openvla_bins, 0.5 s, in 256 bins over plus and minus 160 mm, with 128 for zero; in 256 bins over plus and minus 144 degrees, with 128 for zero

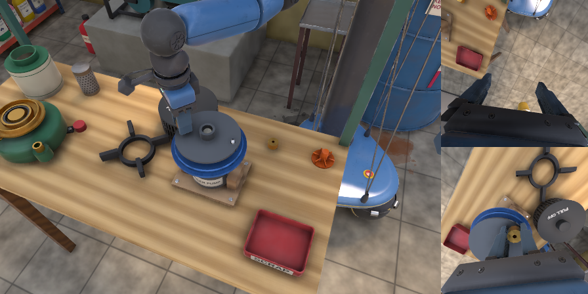R -84 -54 713, 4 60 80, -44 -70 56, 27. L 377 -1 469, 4 60 80, 99 10 -13, 94. Base. Camera 716, -4 -60 -80

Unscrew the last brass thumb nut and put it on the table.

128 128 127 128 128 127 113 128 128 128 128 128 128 255 128 128 128
